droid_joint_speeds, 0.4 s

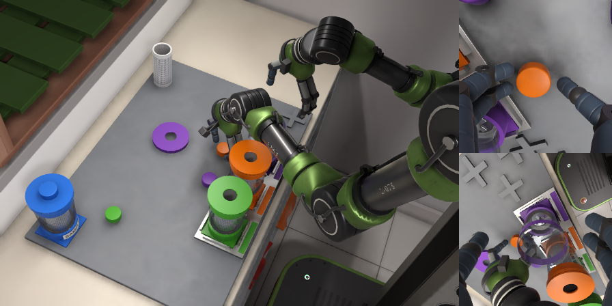R joints -19 -18 133 -27 -84 -140, 380 -172 1019, 1 0 -100, -90 44 -1, 105, tips 0 -61 145, 12 60 146, -12 60 146. L joints -38 12 71 -8 -44 -168, 498 -91 840, 0 0 -100, 87 -50 0, 47, tips 0 32 145, 12 -31 146, -12 -32 147. Torso joints 760. Base. Camera 233 692 1918, 18 -57 -80, -91 -41 9

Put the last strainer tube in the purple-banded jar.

[0.00, 0.00, 0.00, 0.00, 0.00, 0.00, 0.44, 0.000, 0.041, 0.000, 0.000, -0.042, 0.001, 0.000, -0.043, 0.001, 0.00, 0.00, 0.00, 0.00, 0.00, 0.00, 0.75, 0.000, -0.015, 0.000, 0.000, 0.016, 0.000, 0.000, 0.015, 0.000, 0.000, 0.000, 0.000, 0.000]
